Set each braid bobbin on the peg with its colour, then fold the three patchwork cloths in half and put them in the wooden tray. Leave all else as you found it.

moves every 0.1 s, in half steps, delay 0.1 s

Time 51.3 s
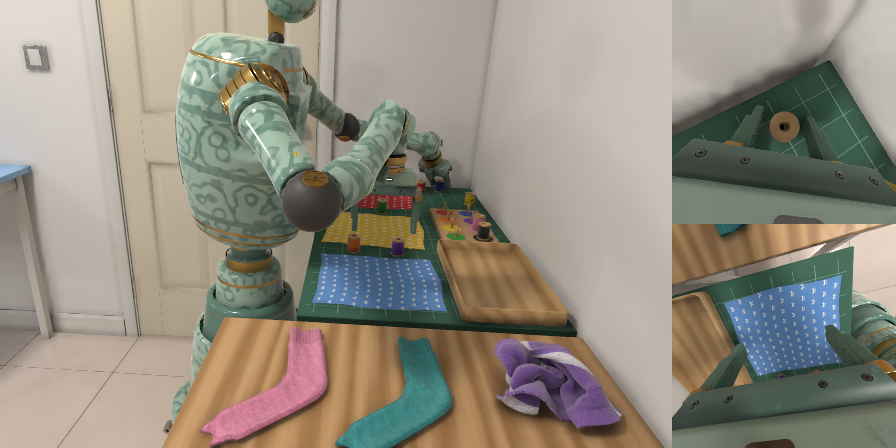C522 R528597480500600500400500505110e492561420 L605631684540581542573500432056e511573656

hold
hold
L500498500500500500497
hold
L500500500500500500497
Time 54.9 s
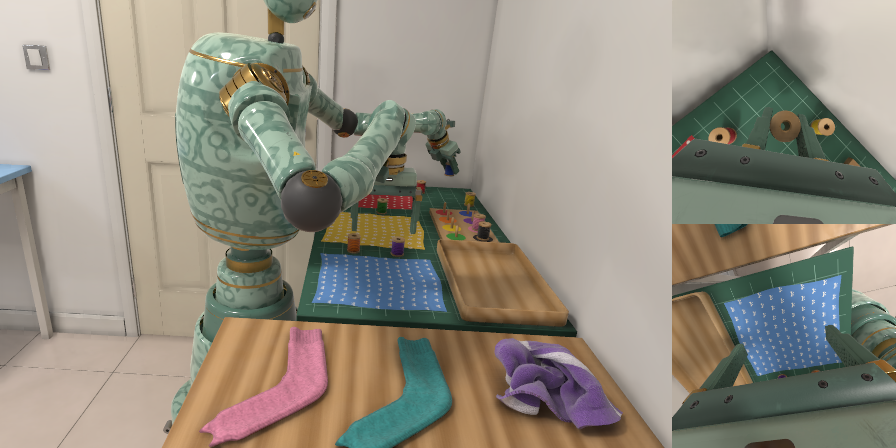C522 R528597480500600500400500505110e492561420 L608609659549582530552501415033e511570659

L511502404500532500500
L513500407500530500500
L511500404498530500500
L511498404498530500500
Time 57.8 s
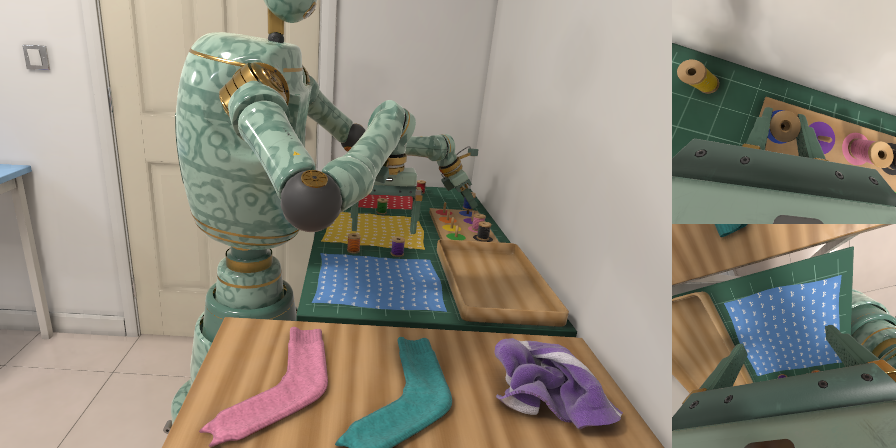C522 R528597480500600500400500505110e492561420 L614623609557582503504500400033e518579642

L500510500
L498510500
L498510500
L498510500
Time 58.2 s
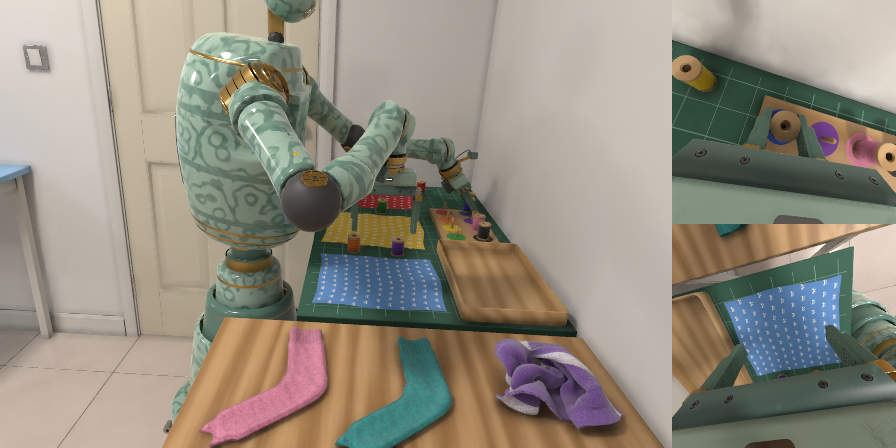C522 R528597480500600500400500505110e492561420 L614625609557582503504500400033e518580641

L500508500
hold
hold
L498498500500500500512
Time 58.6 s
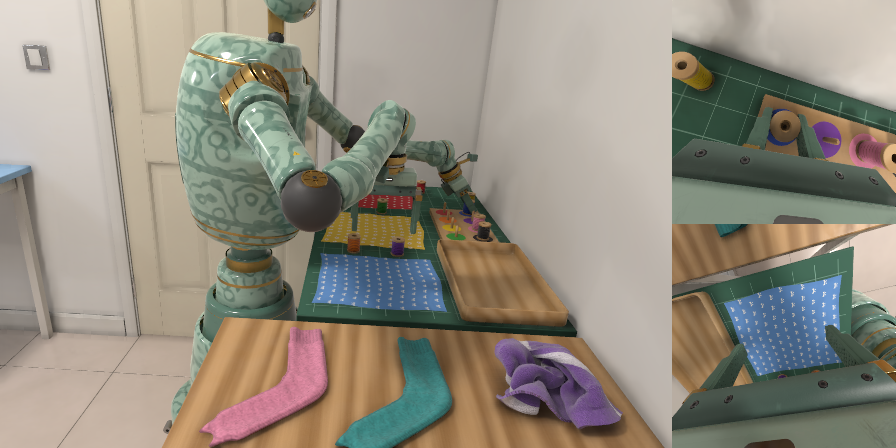C522 R528597480500600500400500505110e492561420 L614627609557582503504500400033e518580641

hold
hold
hold
L496490500
L492476500
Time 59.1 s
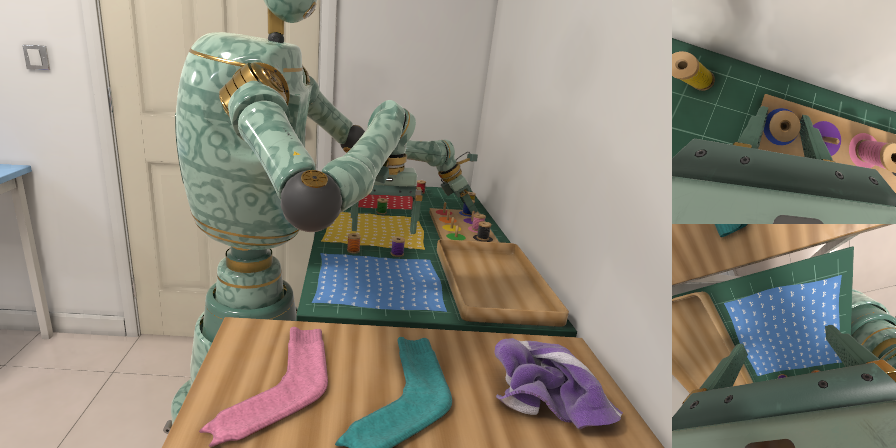C522 R528597480500600500400500505110e492561420 L614627609557582503504500400045e517580641

L488460499
L484446499
L476442491500504500500
L467446478500508500500
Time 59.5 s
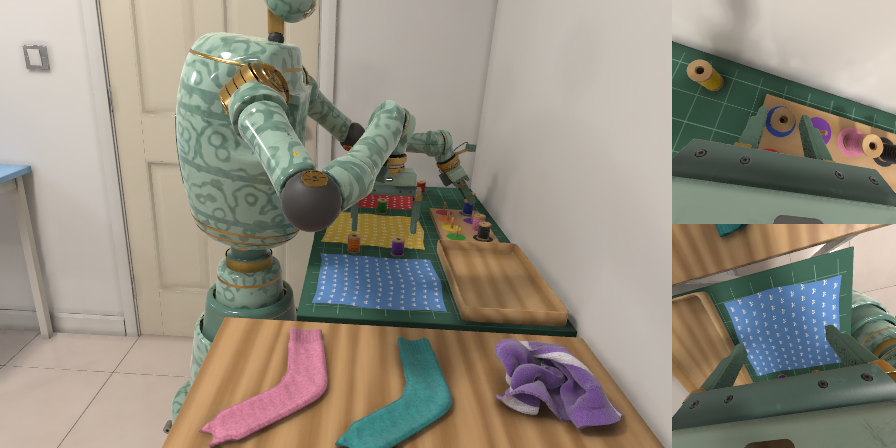C522 R528597480500600500400500505110e492561420 L611618609558582502504500400045e517579644

L458464460500514500500
L449486441500520500500
L443500433500524502500
L441500429500526502511e486518497
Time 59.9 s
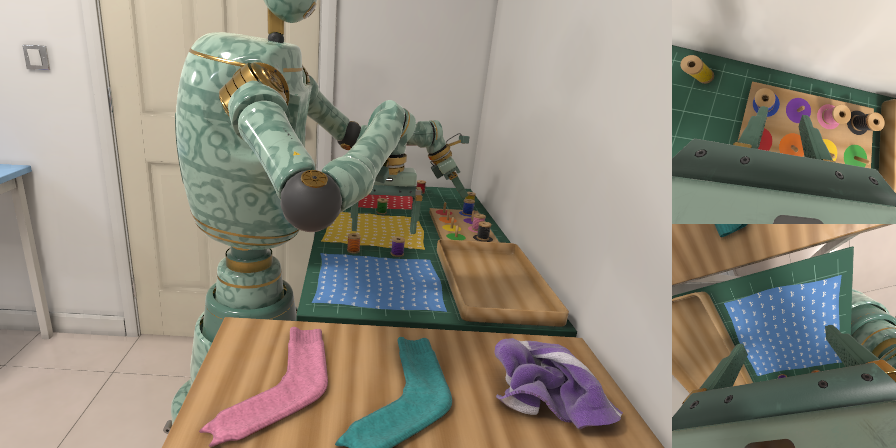C522 R528597480500600500400500505110e492561420 L601612599558582496492500400045e515578647

L443500429500526500500
L443500429498524500500
L441502429498524500500
L441502429500526500500
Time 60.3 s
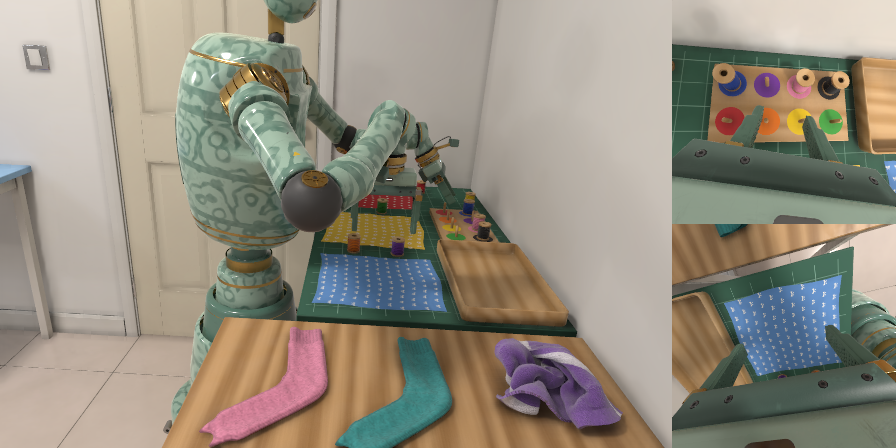C522 R528597480500600500400500505110e492561420 L590612585556582485475500403056e512582646

L442500427500526500500
L441500429500526502500
L439500429500526502500
L441500429500524500500e497518474
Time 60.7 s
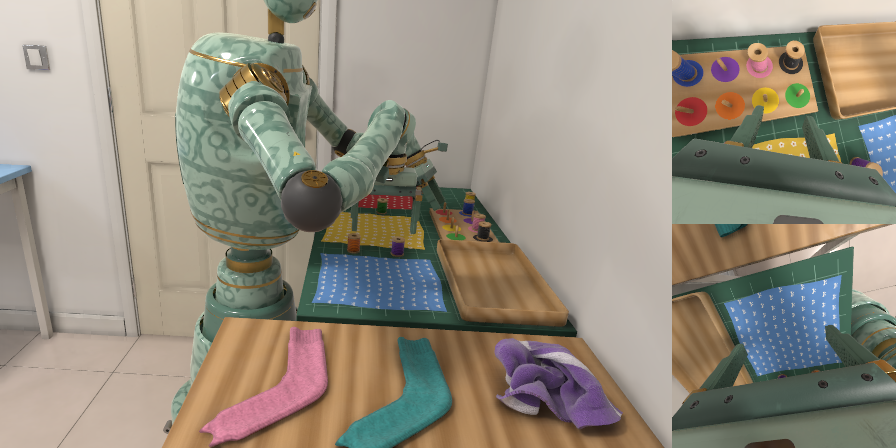C522 R528597480500600500400500505110e492561420 L577612570552582475457500410056e512584644

L441500429498524500500e497520470
L441502431500524500500e499518470
L443504433500520500500e502520466
L443508431500512502500e498524458
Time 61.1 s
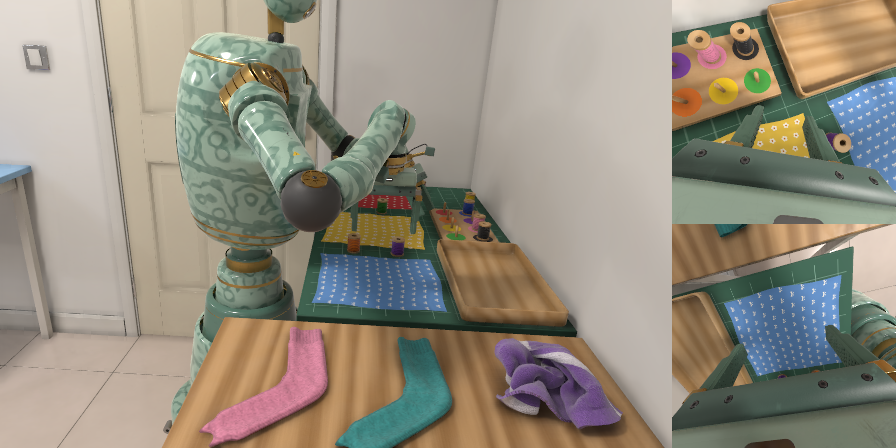C522 R528597480500600500400500505110e492561420 L565612555547582467442500419056e511588638

L443512433500506502500
L443514435
L451514441
L460512452
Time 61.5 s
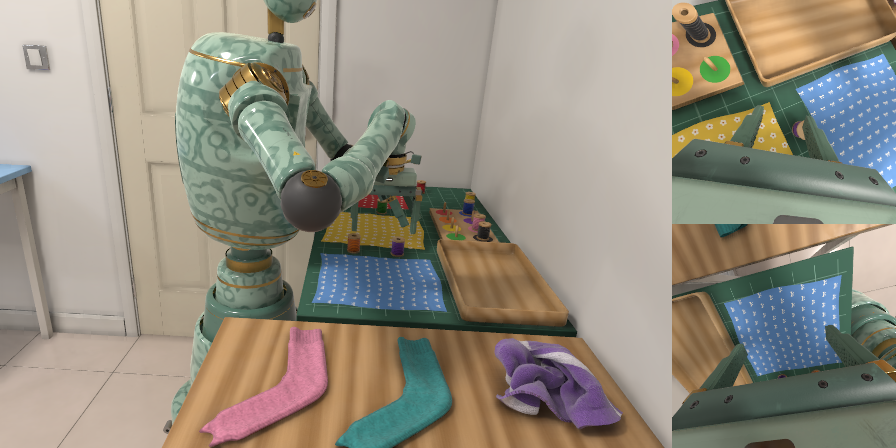C522 R528597480500600500400500505110e492561420 L553615541545582465439500421056e511593628

L470510466
L479506477
L489502487498500500500
hold
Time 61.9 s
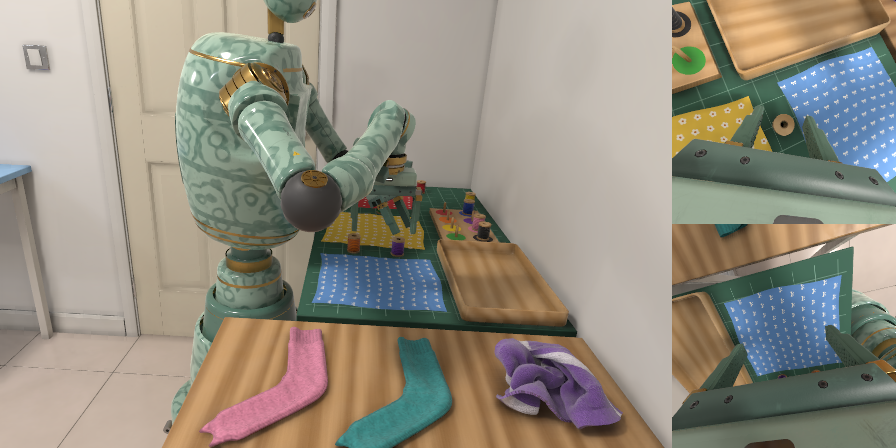C522 R528597480500600500400500505110e492561420 L548617534545582465439500421056e509596621

hold
hold
L500506500
L502516498
L502530496
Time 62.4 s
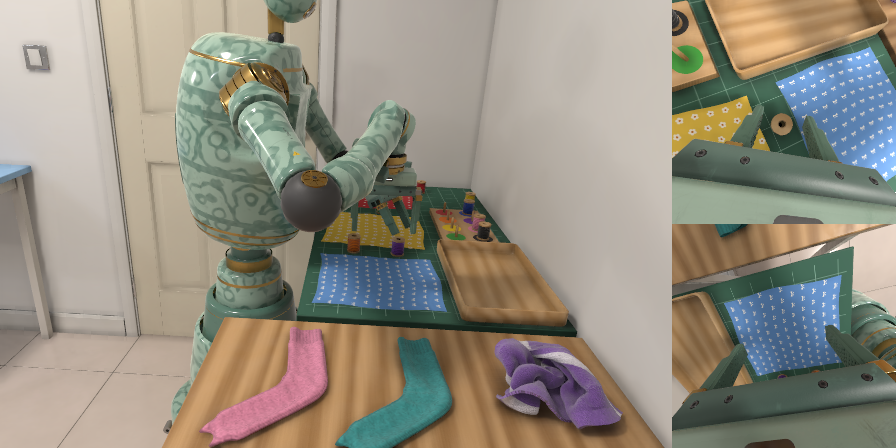C522 R528597480500600500400500505110e492561420 L548617534545582464439500421056e509596621

L502540496
L500546496e486510503
L500544498
L498536500
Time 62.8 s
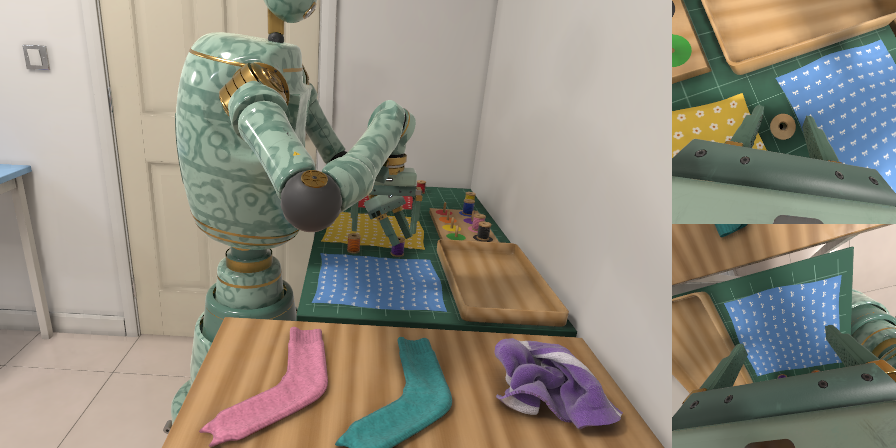C522 R528597480500600500400500505110e492561420 L548625533545582465439500421056e507597621

L500524502
hold
L500502500
hold
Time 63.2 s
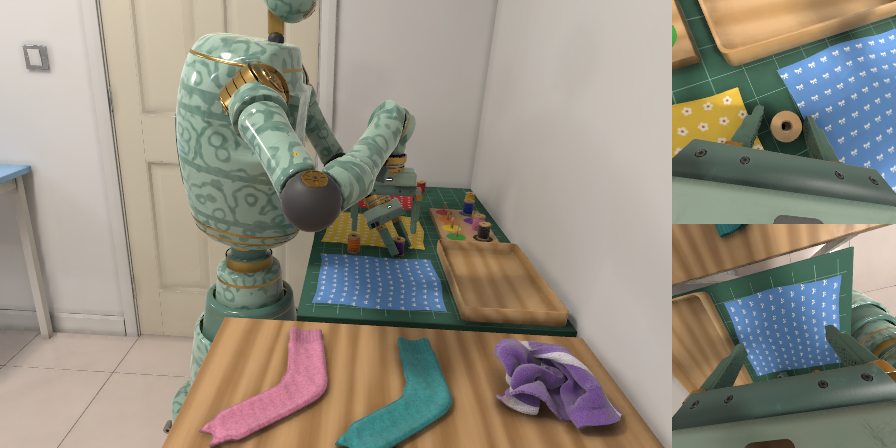C522 R528597480500600500400500505110e492561420 L548631533545582464439500421056e506598622

hold
L498498500502500500497
hold
L500498500500500500497
L500500500500500500497
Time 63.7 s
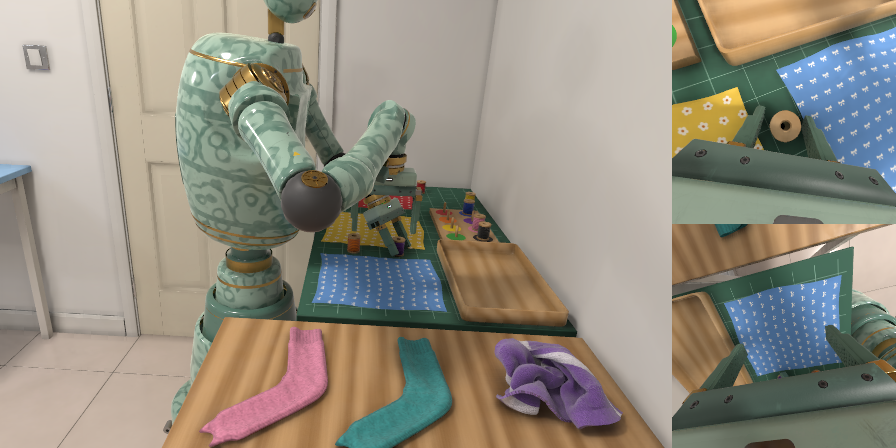C522 R528597480500600500400500505110e492561420 L548631533545582465439500421052e506598622

L500500500500500498497
L498500500500500498497
L498500500500500500497
L500498500500500500497
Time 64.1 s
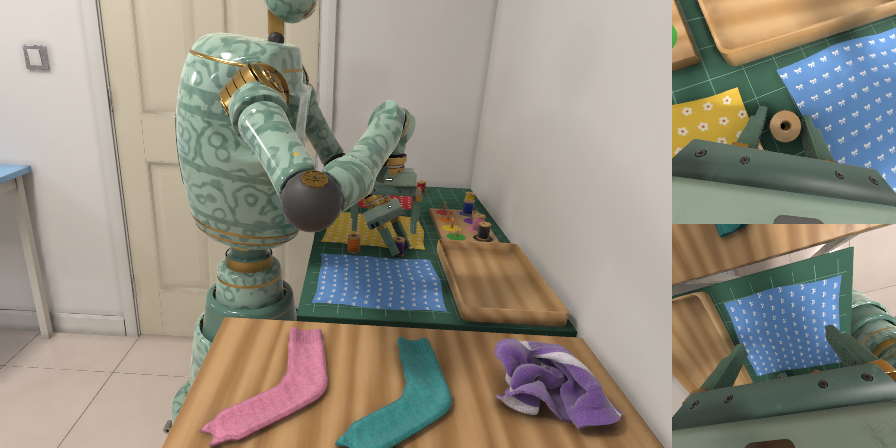C522 R528597480500600500400500505110e492561420 L548631533546582465439501421046e506598622

L500498500500500500497
L500498500500500500497
L500500500500500500497
L500500500500500500497
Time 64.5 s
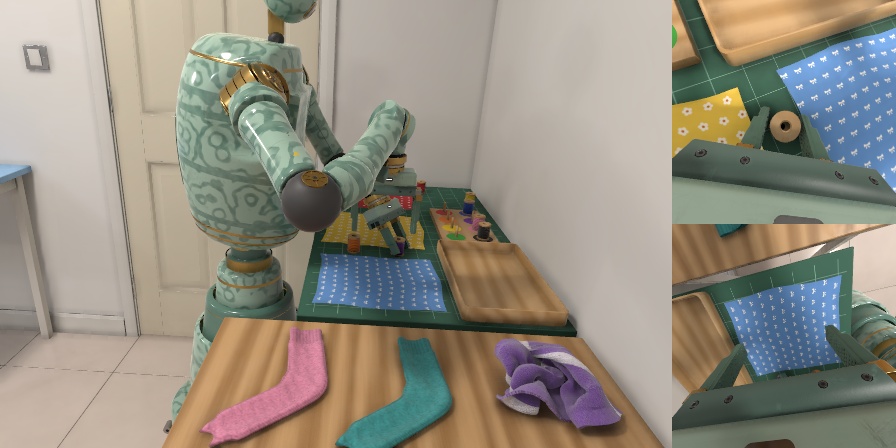C522 R528597480500600500400500505110e492561420 L548631533546582465439501421040e506598622

L498500500500500500497
L498498500500500500497
L498498500500500500497
L500500500498500500497
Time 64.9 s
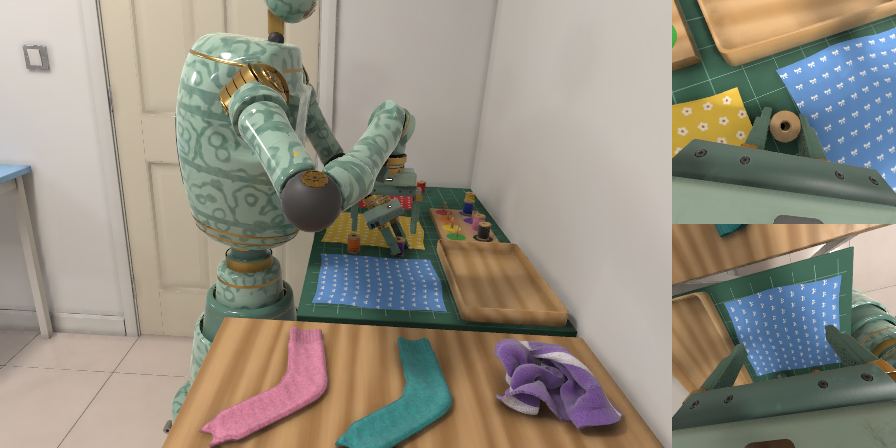C522 R528597480500600500400500505110e492561420 L548631533546582465439501421034e506598621

L500500500498500500497
L500500502500500500500
L500500502502500500497
hold
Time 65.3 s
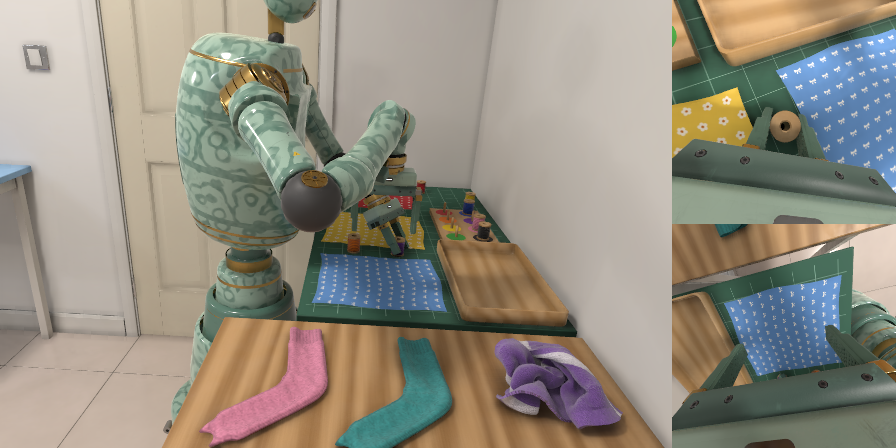C522 R528597480500600500400500505110e492561420 L548631533546582465439500421033e506598622

L500500500500500500500
L500500500500500500497
hold
L500494500
L500484500
L500466500
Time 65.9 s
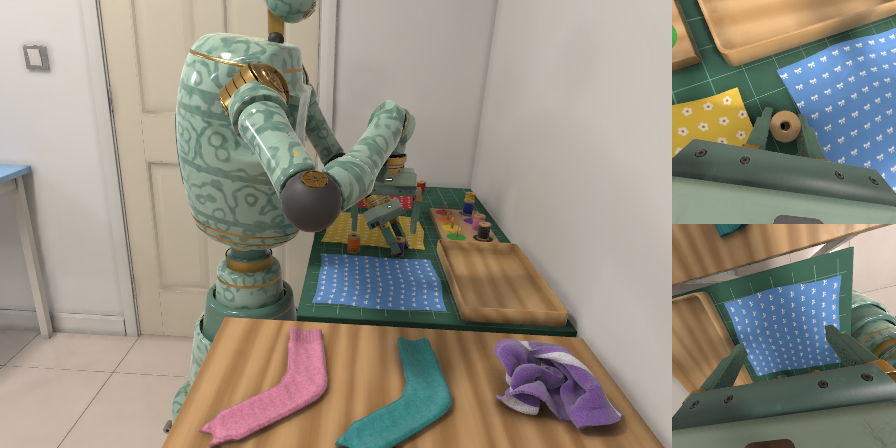C522 R528597480500600500400500505110e492561420 L548631533546582465439500421033e506598622

L500450500
L500436500
L500424502
L510428508500498500500
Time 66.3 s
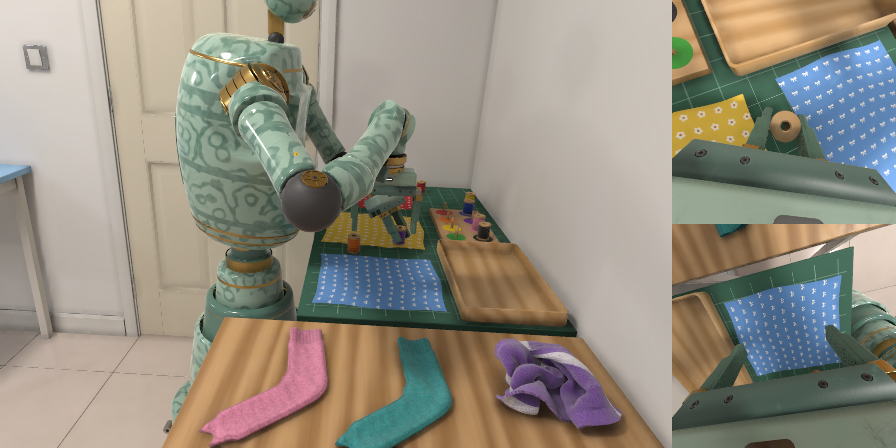C522 R528597480500600500400500505110e492561420 L548621533546582465439500421033e508597620

L523446521500492500500e512492495
L542466538500488500500e509490510
L556486551500484500500
L563498557500482500500
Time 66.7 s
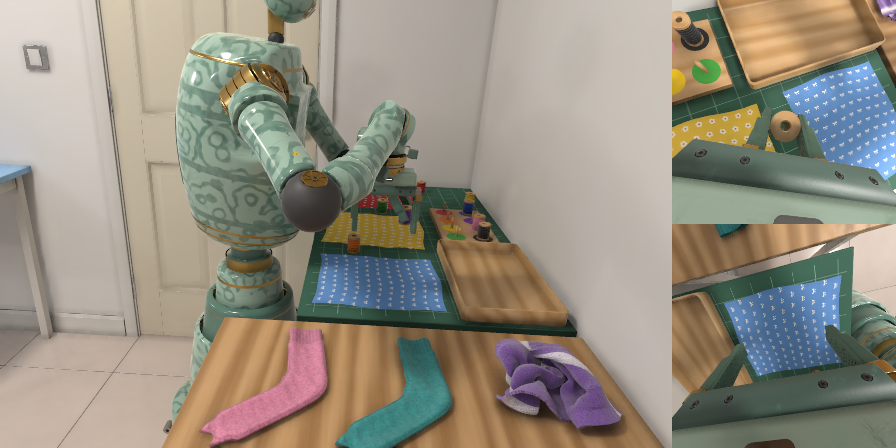C522 R528597480500600500400500505110e492561420 L553609537547582467442500418033e511595619

L567500561500480500500
L567500561500480500500
L567500561500480500500
L567500561500482500500
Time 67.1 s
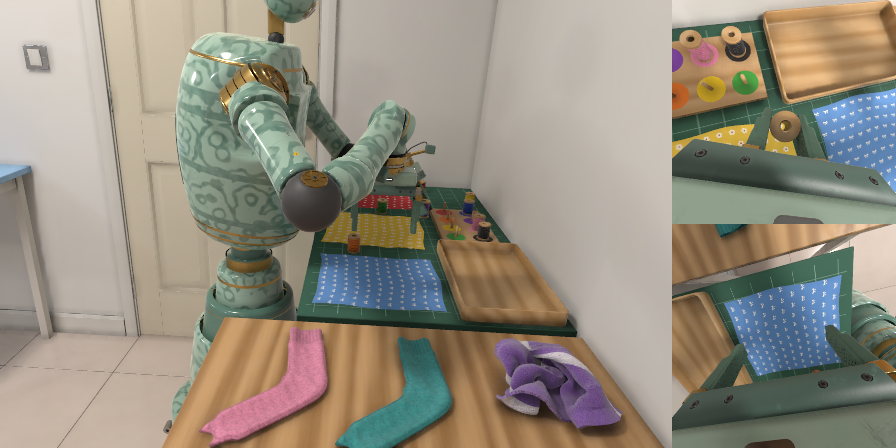C522 R528597480500600500400500505110e492561420 L567609549551582474454500411033e514591627

L567500561500482498500
L565500561500482498500e505488516
L565500561500480500500
L565500559500480500500
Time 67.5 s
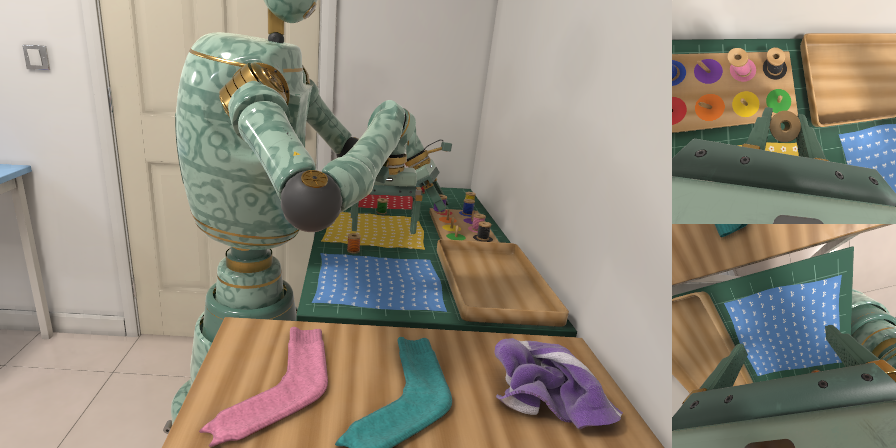C522 R528597480500600500400500505110e492561420 L581609562554582480466500406033e515588632

L565498559502480500500
L565498561500482498500
L565498561500482498500
L565500561500480500500
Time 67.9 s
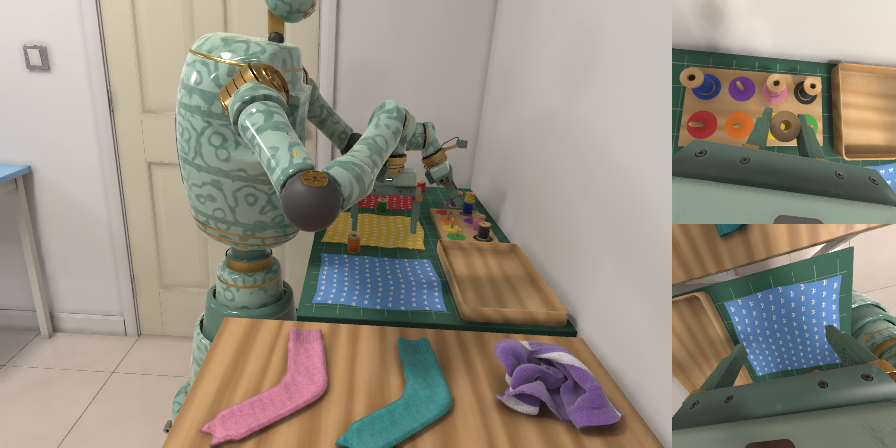C522 R528597480500600500400500505110e492561420 L595610575556582488480500402033e518584634

L563502559500480500500
L557508553500484500500
L546516542500490498500
L531522530
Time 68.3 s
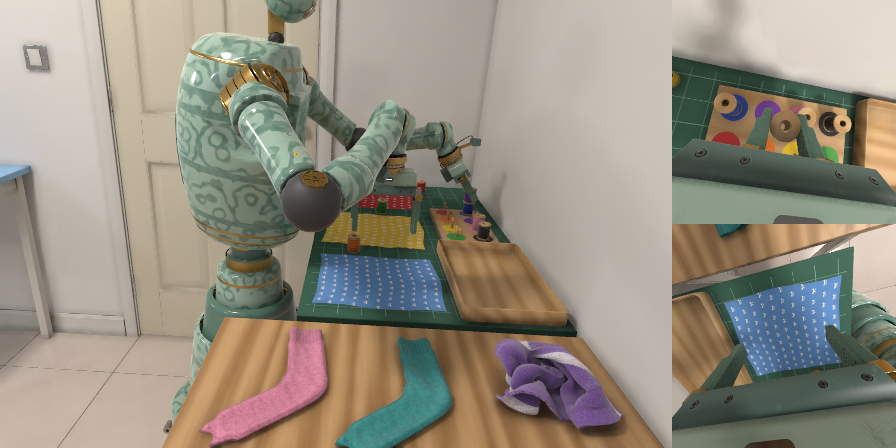C522 R528597480500600500400500505110e492561420 L608611587557582496493499400033e522580634

L519522519502498498500
L510516508
L502506502500500500500
hold
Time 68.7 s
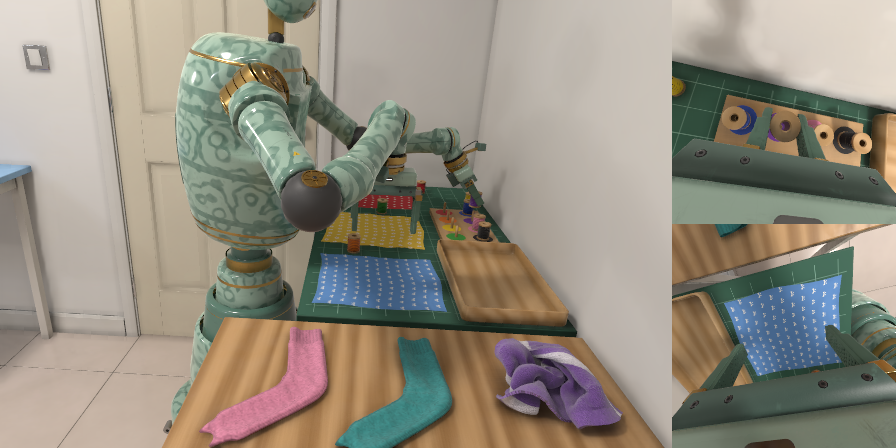C522 R528597480500600500400500505110e492561420 L613615592557582497495500400033e522580634

hold
hold
L498502500
L498506498
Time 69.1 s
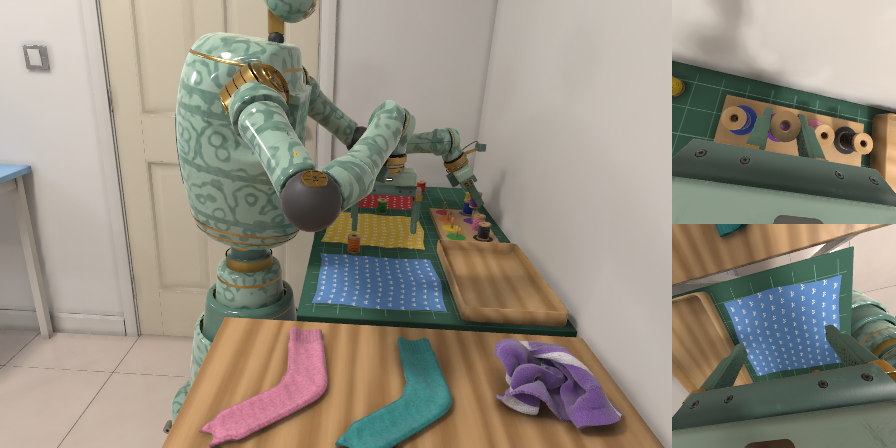C522 R528597480500600500400500505110e492561420 L613615592557582497495500400033e522580634

L498510498
L498512500
L498512500
L500510500
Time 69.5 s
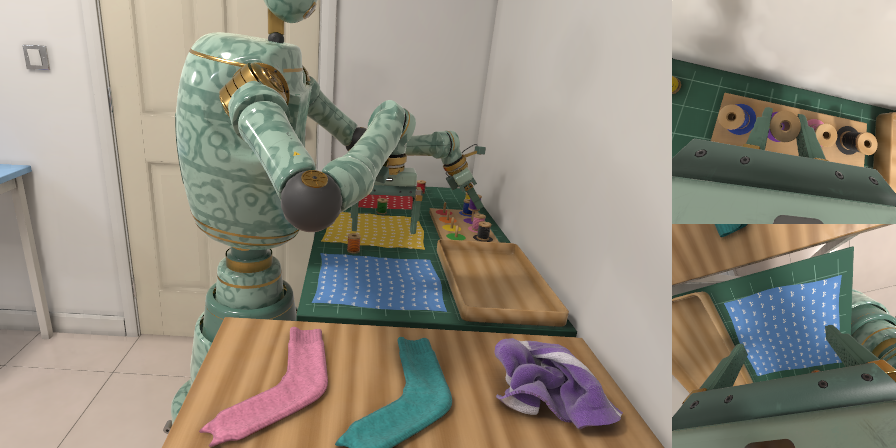C522 R528597480500600500400500505110e492561420 L613618592557582497495500400033e522581634

L500510500
L498510500
L498510500
L498512500
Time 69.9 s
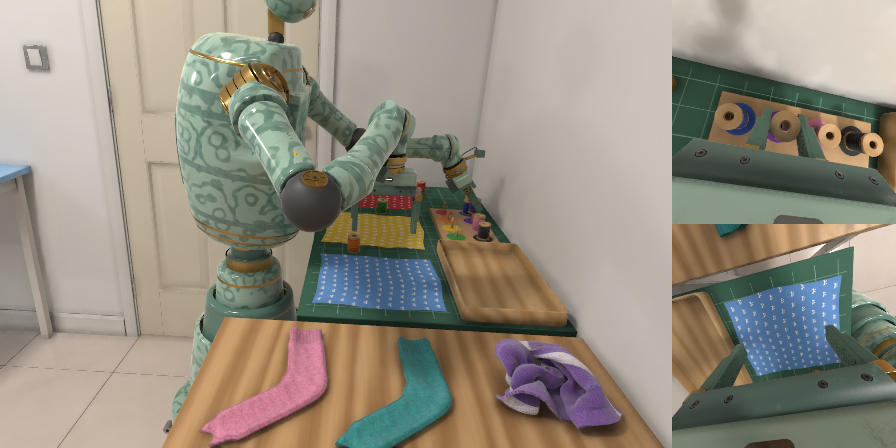C522 R528597480500600500400500505110e492561420 L613620592557582497495500400033e521581634

L498512500
L498512500
L500510500
L500510500
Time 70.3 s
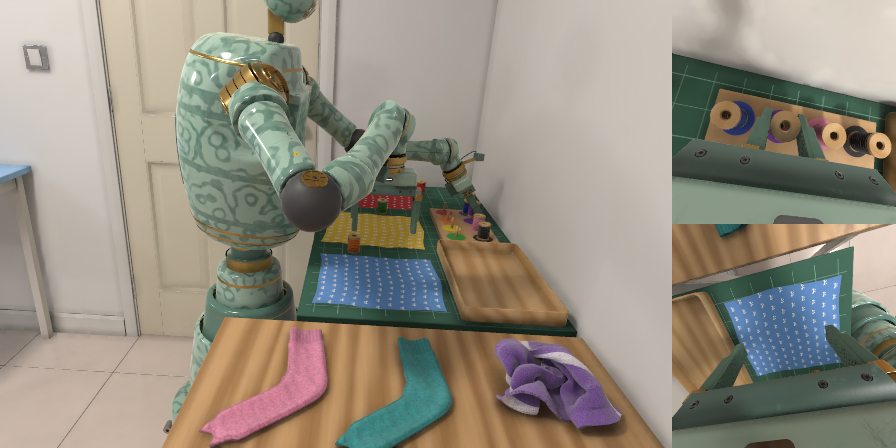C522 R528597480500600500400500505110e492561420 L613623592557582497495500400033e521582633

L500510500
L500510500
L500510500
L498510500
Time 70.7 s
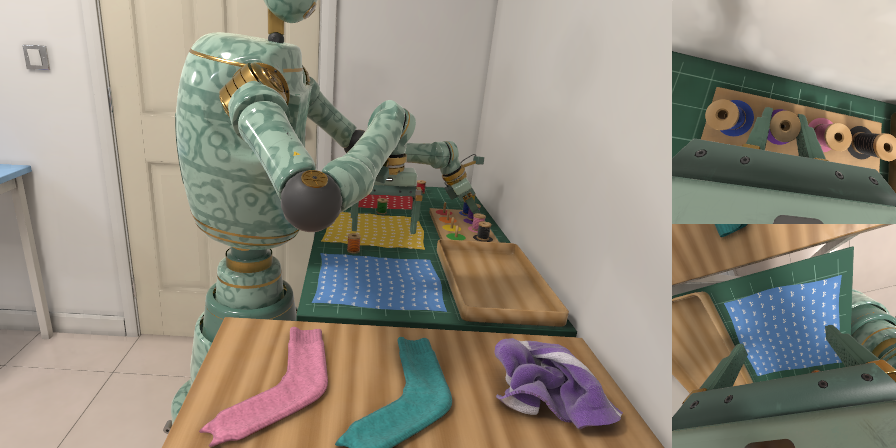C522 R528597480500600500400500505110e492561420 L613625592557582497495500400033e521582633

L498510500
hold
L500502500
hold
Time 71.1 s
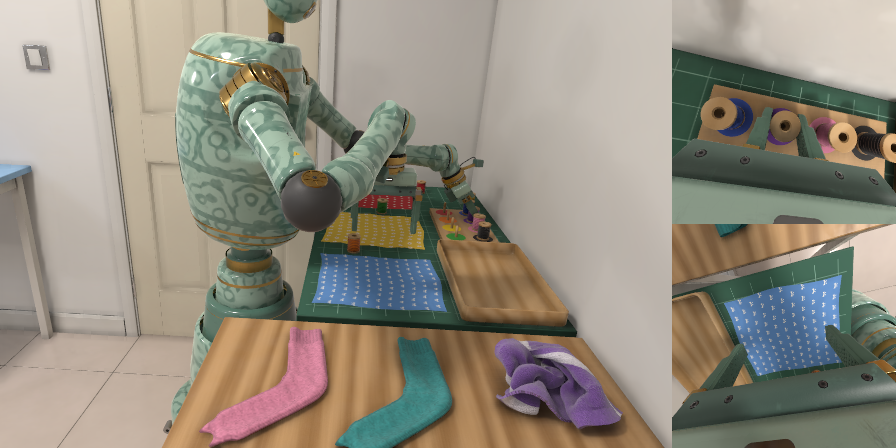C522 R528597480500600500400500505110e492561420 L613627592557582497495500400033e520583633

hold
L498500500500500500512
hold
hold
L500498500
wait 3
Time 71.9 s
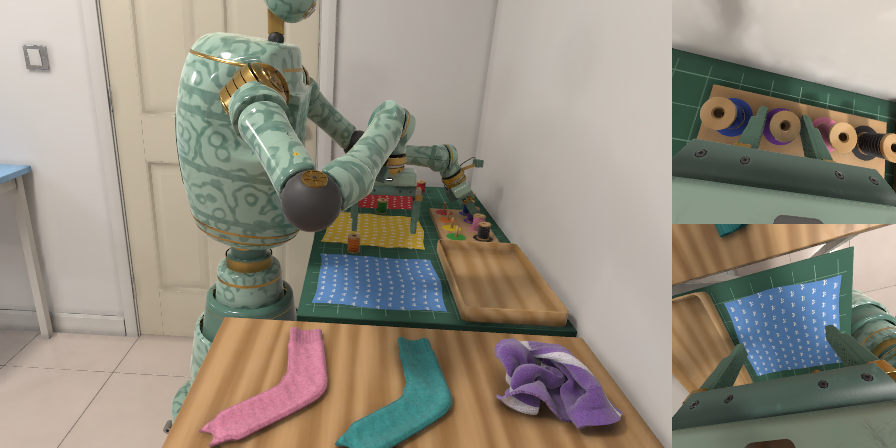C522 R528597480500600500400500505110e492561420 L613627591557582497495500400045e520583632

L496488500
L494476502e496502504
L488462501
L484452503
L486442509
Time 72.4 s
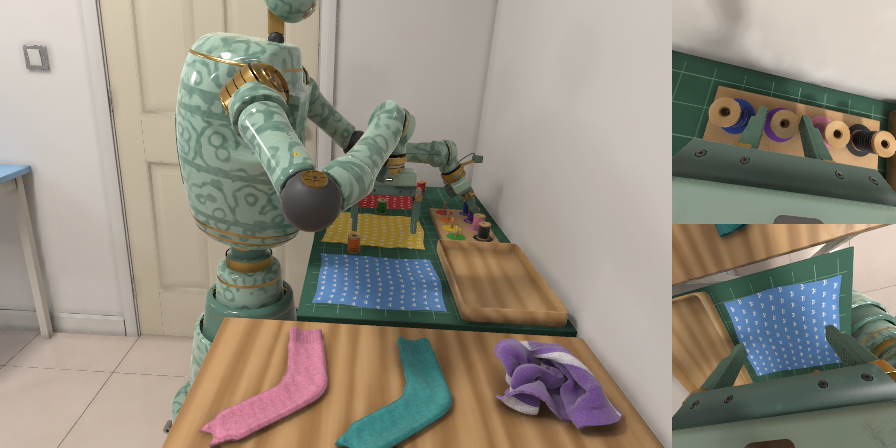C522 R528597480500600500400500505110e492561420 L612623592557582497495500400045e520583633

L491444520500498500500
L502460542500494500500
L515482563500490500511
L522496575500488500500
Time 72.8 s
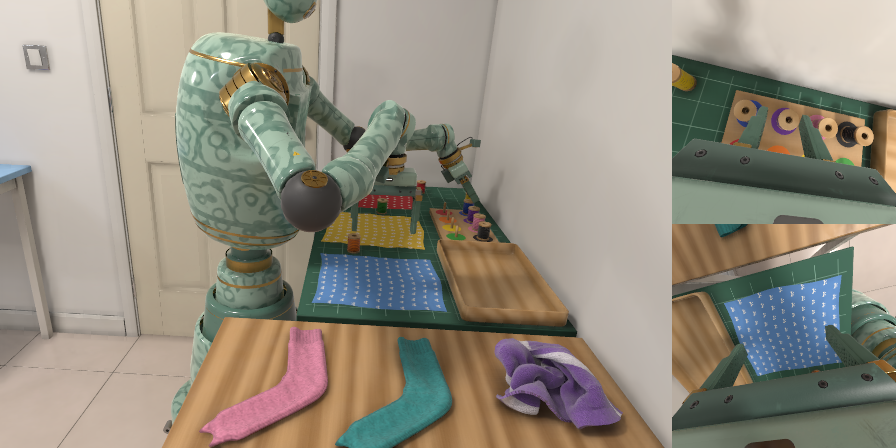C522 R528597480500600500400500505110e492561420 L610612596558582498497500400045e520580638

L524500581500486500500
L524500583500486500500
L524500581500488500500
L524500581500488500500
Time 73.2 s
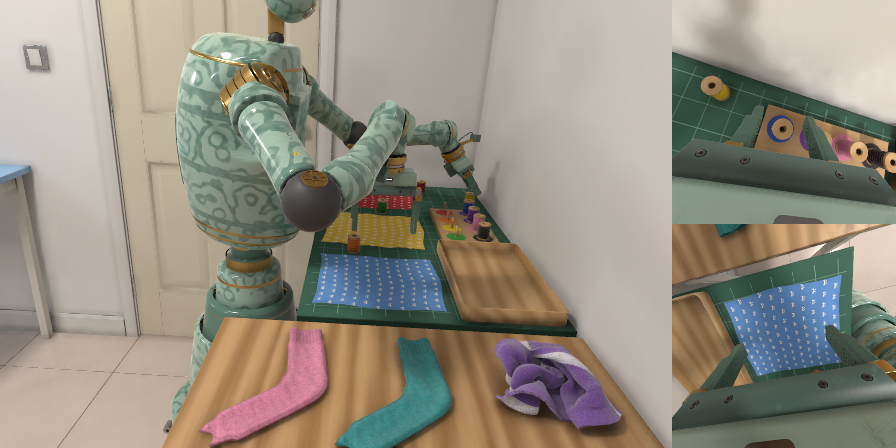C522 R528597480500600500400500505110e492561420 L615612613557582503506500400056e519577643

L524500579500488500500
L524506579500490500500
L524512575500492498500
L521516567
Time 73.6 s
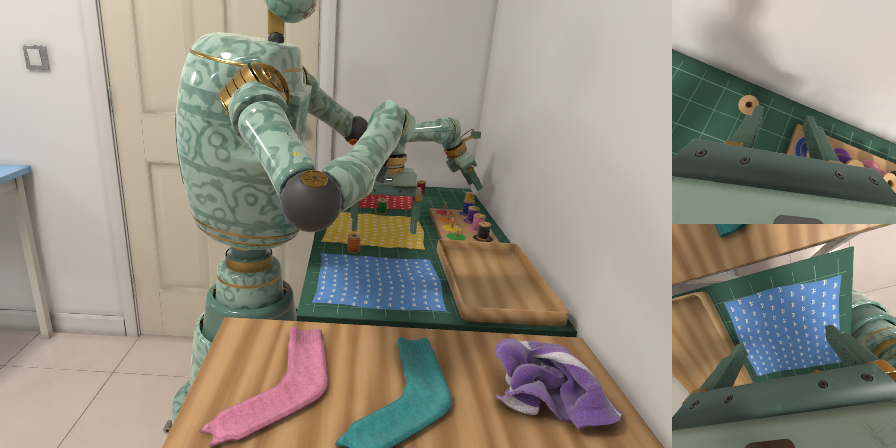C522 R528597480500600500400500505110e492561420 L620613630556582508514500401056e520573646

L515518557
L512514541
L509508526
L503502514
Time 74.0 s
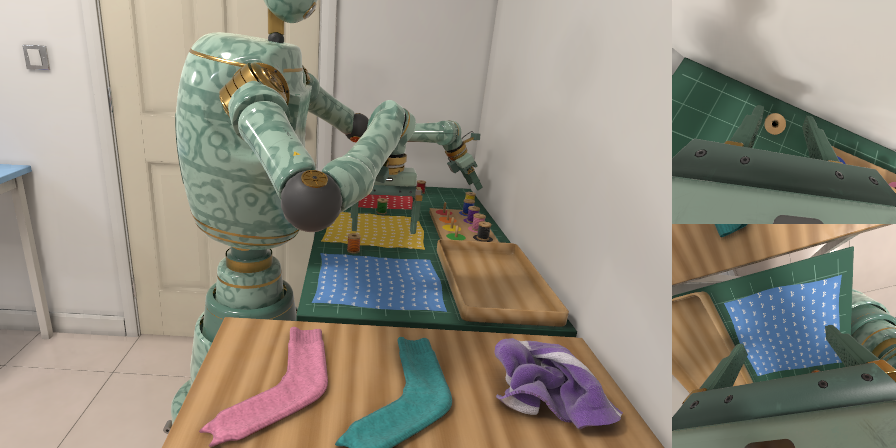C522 R528597480500600500400500505110e492561420 L624616642557582509516499401056e521571647

hold
hold
hold
L498508498
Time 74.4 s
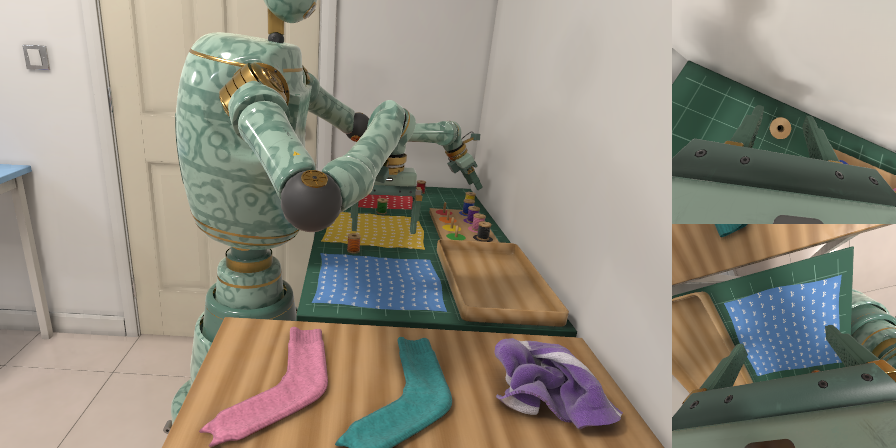C522 R528597480500600500400500505110e492561420 L625617643557582509516499401056e521571647

L498518498
L498530496502500502500
L496540496
L496546498
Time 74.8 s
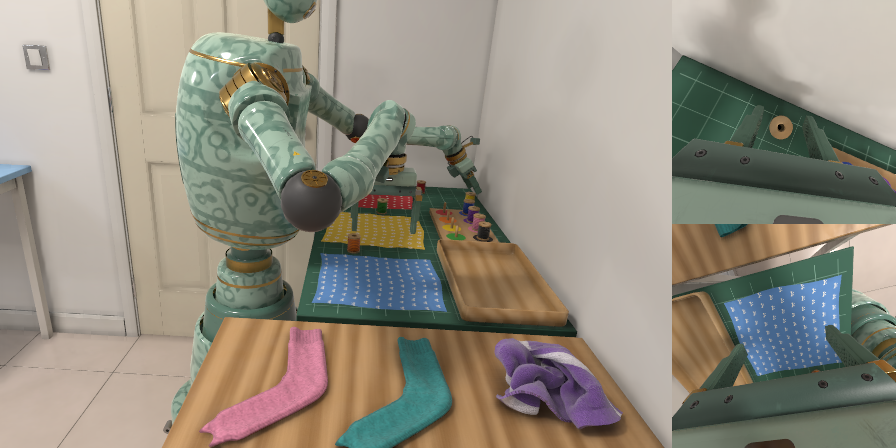C522 R528597480500600500400500505110e492561420 L624622643556582510516500401056e521572646

L498544500
L500534500
L498524500
L498512500
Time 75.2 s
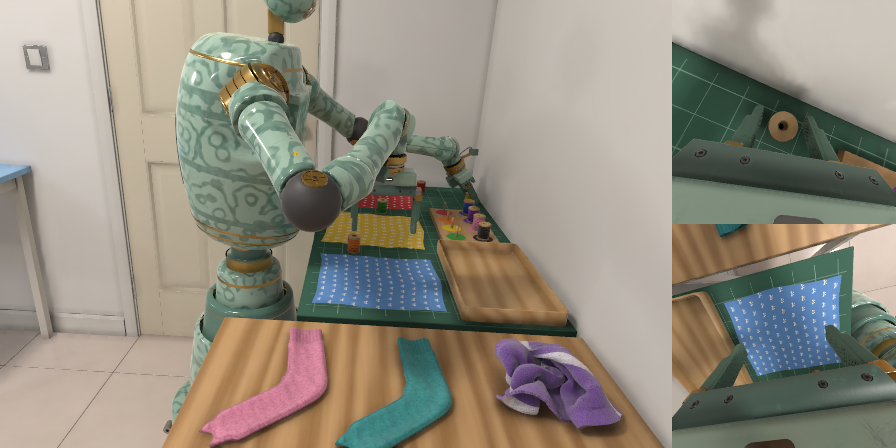C522 R528597480500600500400500505110e492561420 L624630643556582510516501401056e522574643

hold
hold
hold
L500498500500500500497
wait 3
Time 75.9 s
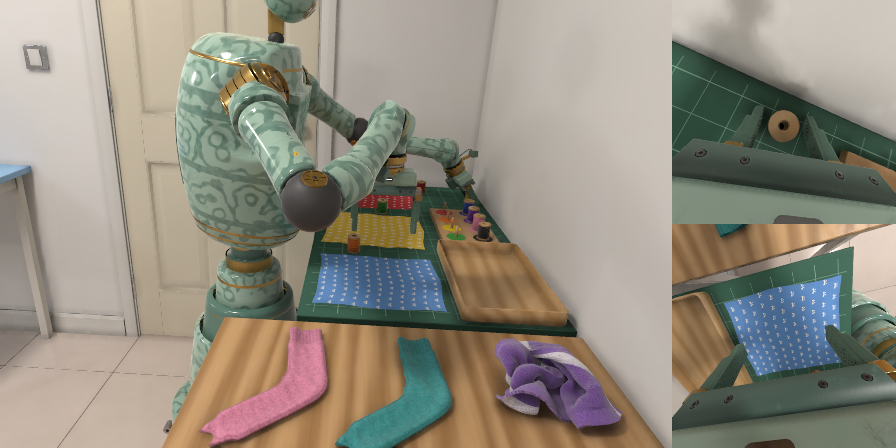C522 R528597480500600500400500505110e492561420 L624631643556582510516501401056e522574643

hold
L498498500500500500497
hold
L498500500500500500497
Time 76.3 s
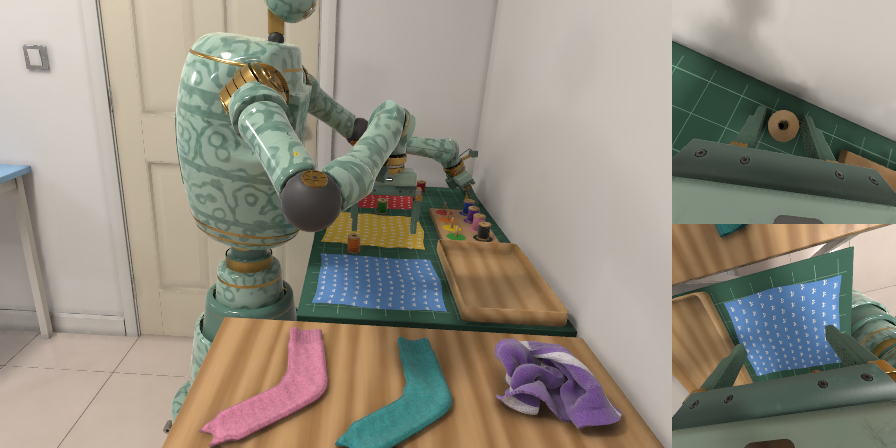C522 R528597480500600500400500505110e492561420 L624631643556582510516501401050e522574643

L500500500
L500500500500500500497
L500498500
L498498500500500500497
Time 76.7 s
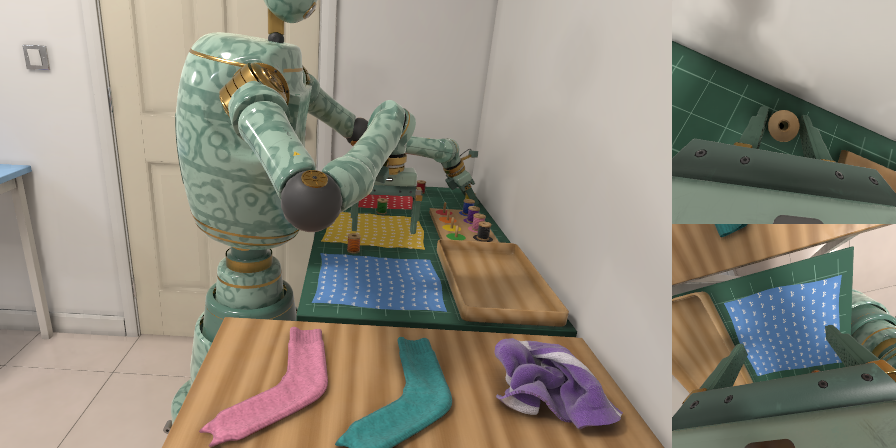C522 R528597480500600500400500505110e492561420 L624631643556582510516501401044e522574643

hold
L500500500500500500497
hold
L500498500500500500497
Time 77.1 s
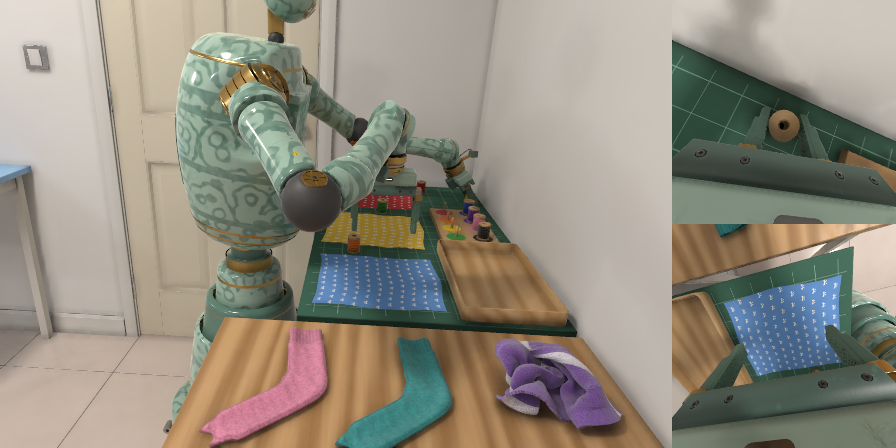C522 R528597480500600500400500505110e492561420 L624631643556582510516501401038e522574643

hold
L498498502500500500497
hold
L498500500500500500497
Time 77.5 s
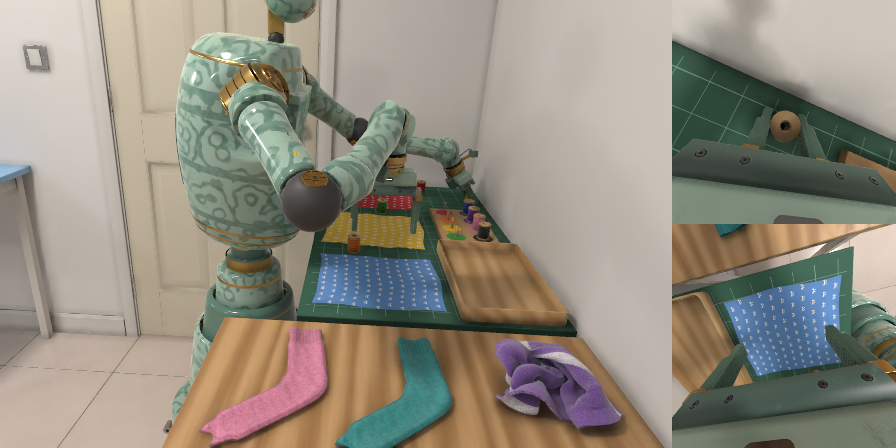C522 R528597480500600500400500505110e492561420 L624631643556582510516501401034e522574643

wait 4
L500488500
L500474500
L500454500
L498438500500500500497
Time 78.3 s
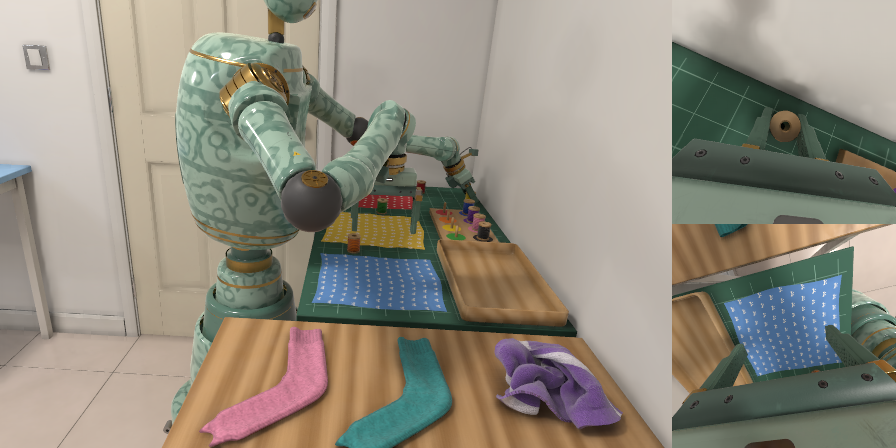C522 R528597480500600500400500505110e492561420 L624629643556582510516501401033e521574644

L498424498
L496418494e499486516
L487436473500504500500e494496510
L476462451500508500500
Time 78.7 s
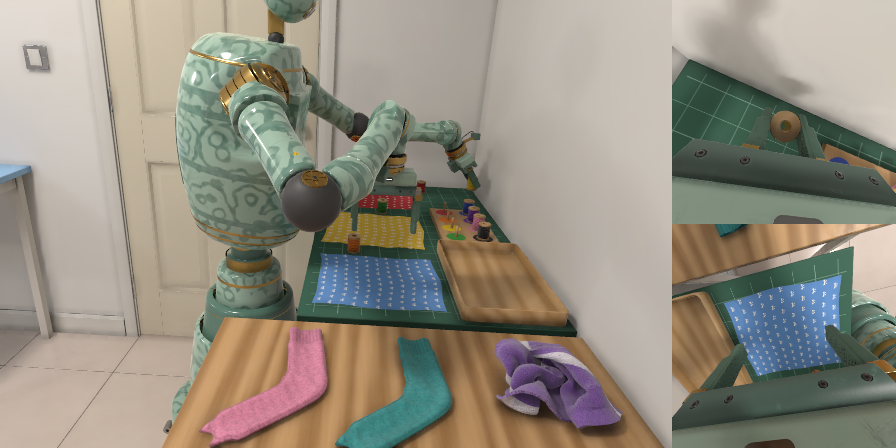C522 R528597480500600500400500505110e492561420 L624614642556582510516501401033e521571648

L467484430498508500500
L462496418498510500500
L462500414500510500500
L460502414500510500500
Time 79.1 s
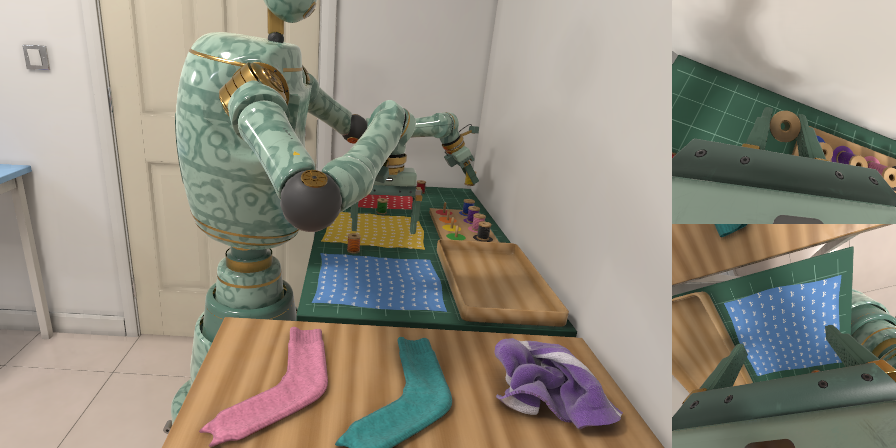C522 R528597480500600500400500505110e492561420 L618609629557582506510500401033e518573649

L458502412500510500500
L458502412500512500500
L460500414500512500500
L460502412498510502500
